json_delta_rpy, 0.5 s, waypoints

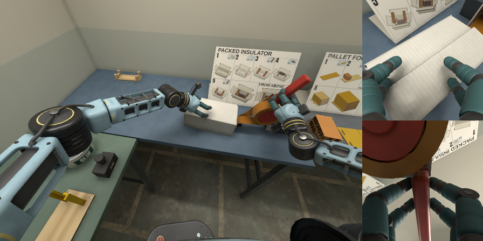R 509 -441 1048, 96 -28 -1, 25 85 46, 15, tips 18 -17 130, 19 14 130, -19 16 131, -19 -16 130. L 597 -157 942, 36 -67 -64, -88 -48 0, 59, tips 19 38 131, 19 -38 131, -19 -58 129, -19 48 131. Base. Head -6 50. Camera 127 -11 1410, 64 -7 -77, -10 -99 0

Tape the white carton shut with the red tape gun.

{"right": {"position": {"x": 1.1, "y": 0.4, "z": 0.4}, "rotation": {"roll": 0.7, "pitch": -0.2, "yaw": 0.0}, "grip": 0.00, "thumb": {"thumb_x": 0.5, "thumb_y": 28.2, "thumb_z": -14.3}, "index": {"index_x": 0.0, "index_y": -37.7, "index_z": -27.0}, "middle": {"middle_x": 0.0, "middle_y": -41.4, "middle_z": -30.1}, "ring": {"ring_x": 0.0, "ring_y": 40.3, "ring_z": -29.1}}, "left": {"position": {"x": 1.6, "y": 0.3, "z": -6.1}, "rotation": {"roll": 0.3, "pitch": -0.3, "yaw": 0.2}, "grip": 0.54, "thumb": {"thumb_x": 0.0, "thumb_y": 0.6, "thumb_z": -0.1}, "index": {"index_x": 0.0, "index_y": -0.2, "index_z": -0.4}, "middle": {"middle_x": 0.0, "middle_y": 33.7, "middle_z": 0.2}, "ring": {"ring_x": 0.0, "ring_y": -23.3, "ring_z": -1.2}}, "base": {"forward": -0.1, "left": 0.0, "turn_left": 0.0}}
